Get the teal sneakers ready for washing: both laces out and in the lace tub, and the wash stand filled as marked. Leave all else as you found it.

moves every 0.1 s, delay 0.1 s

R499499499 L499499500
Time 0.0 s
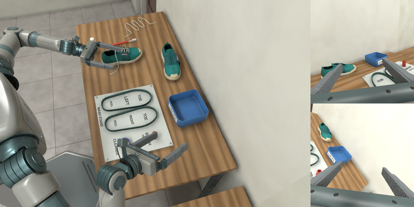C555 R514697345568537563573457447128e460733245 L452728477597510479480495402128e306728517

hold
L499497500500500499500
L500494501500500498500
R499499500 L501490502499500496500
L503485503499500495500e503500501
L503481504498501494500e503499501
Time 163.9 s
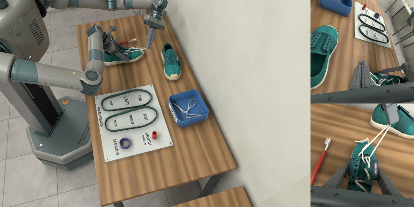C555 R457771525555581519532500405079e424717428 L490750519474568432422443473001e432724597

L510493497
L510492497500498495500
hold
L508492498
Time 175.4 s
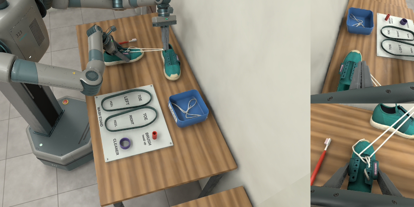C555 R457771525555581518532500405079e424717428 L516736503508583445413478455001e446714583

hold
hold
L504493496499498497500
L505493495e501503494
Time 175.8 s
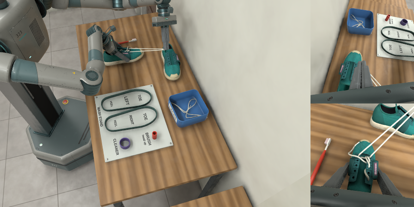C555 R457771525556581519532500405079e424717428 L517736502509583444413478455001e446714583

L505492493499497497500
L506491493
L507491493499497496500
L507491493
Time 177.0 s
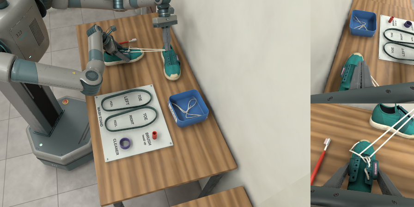C555 R457771525555581518531500405079e424717428 L519734499512584447415481450001e448713580

hold
hold
hold
hold
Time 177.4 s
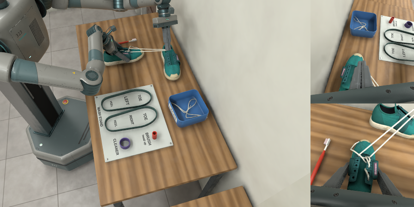C555 R457771525556581518531500405079e424717428 L519734499513584447415482450001e448713579

L505493496
L505492495498498496500
L506492494
L506491493499497496500
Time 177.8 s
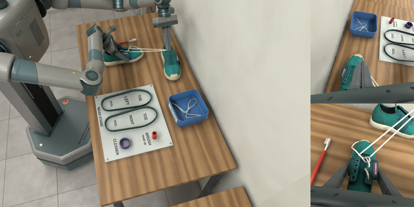C555 R457771525556581518531500405079e424717428 L519733498514584447415482450001e448713579

L507491493
L507491493
L507490493498498496500
L507490492498498496500
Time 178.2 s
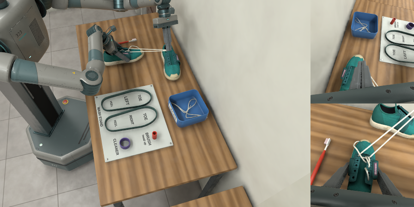C555 R457771525555581518531500405079e424717428 L520733497515584448416483448001e448712578

L507490492498497495500
L506492493
L505493494
L504493494499498497500
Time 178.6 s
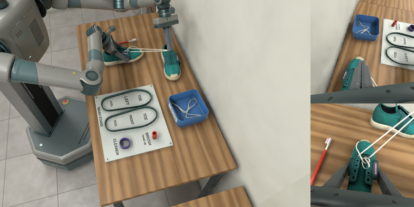C555 R457771526555581519532500405079e424717428 L522731495517584448417484447000e449712577

hold
hold
hold
hold
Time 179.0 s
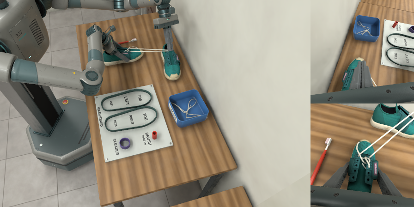C555 R456771526555581519532500405079e424717428 L522731494519583448417485446000e449712576

L502496498
L502496497500499498500
L504495496
L504493494500498497500
L505492493
L506491492500497497500
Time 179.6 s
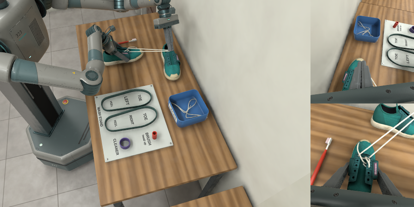C555 R456771526555581519532500405079e424717428 L523730494519584449417486445000e450711576

L506491492500497497500
L507491491500497496500
L507490491499497496500
L507490490499497496500
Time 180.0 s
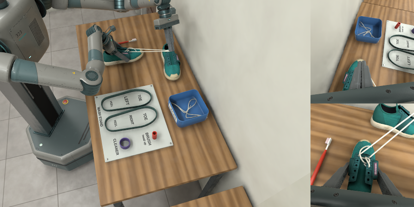C555 R457771526555581519532500405079e424717428 L524729492521584451419487443000e451710574

L507489490499497496500
L508489490
L508489490499497495500
L508489491
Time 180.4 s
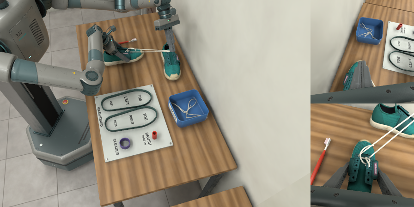C555 R457771525555581518531500405079e424717428 L525728490523585452420489441000e452709572

hold
hold
hold
hold
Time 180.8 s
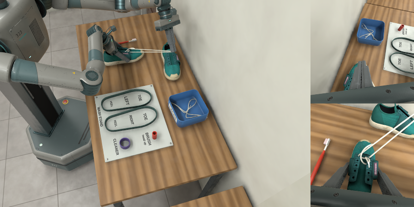C555 R457771525556581518531500405079e424717428 L526727489525585453421490440000e452709571

hold
hold
hold
L497497500
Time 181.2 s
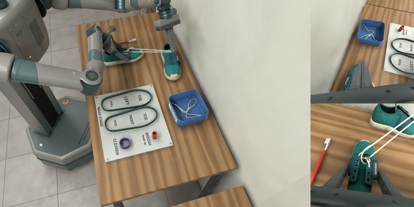C555 R457771525556581518531500405079e424717428 L526727489525585453421490440000e452709571

L493500502
L492500503
hold
hold
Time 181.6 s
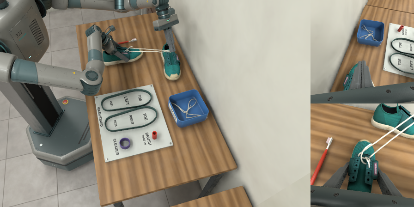C555 R456771526555581519533500405079e424717429 L524727490527584452421491440000e451710573

hold
hold
hold
L501498498
L503497497
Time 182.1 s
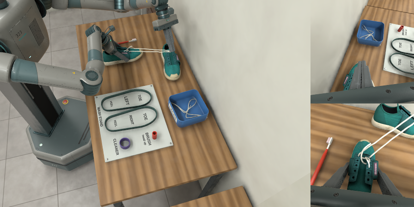C555 R456771526555581519533500406079e424717429 L524727490527583452421491440000e451710574

L504495496
L505495496
L506494495
L506494495
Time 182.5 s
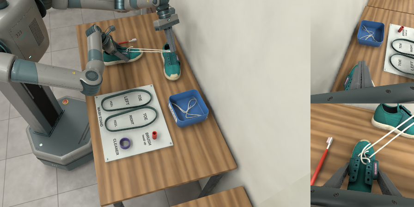C555 R456771526555581520533500406079e424717428 L526727489527583452421491440000e452710572

L505492494500499498500
L504490494
L503488493500498498500
L503487492499498498500
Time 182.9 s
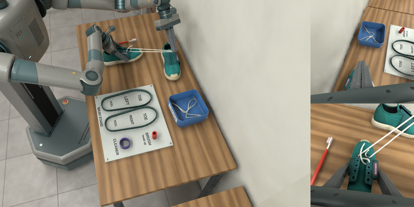C555 R456771526555581520533501406079e424717428 L527725488528584453421492439000e453708570

L503487492499498497500
L503488493499498497500
L502490495
hold
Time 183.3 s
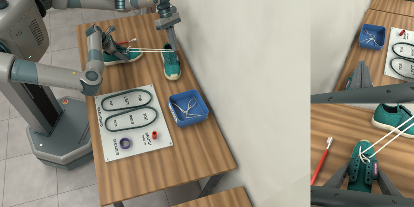C555 R456771526555581520533501406079e424717428 L528722486530583453422493438000e454707569

hold
hold
L501497498
L501493496500499499500
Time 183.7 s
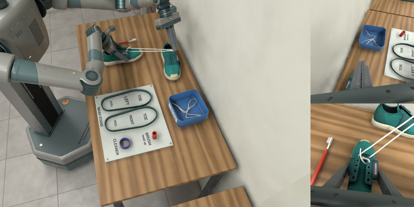C555 R456771526555581520533501406079e424717428 L528721485530583453422493437000e454706569

L502489494500498498500
L502486493
L503485492500498497500
L503484491499498497500
